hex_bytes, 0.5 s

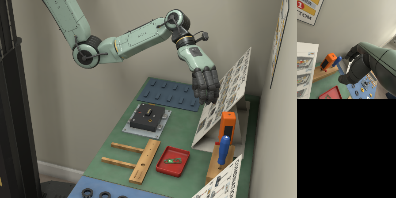R 204 626 1070, 12 95 -27, 37 -30 -88, 70, tips 19 11 149, 27 100 150, 5 101 150, -17 101 146. Base. Camera 899, 2 52 86, 100 -4 0

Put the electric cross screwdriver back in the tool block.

7F580180580080080063B800800800800800800800800800800800800800800800
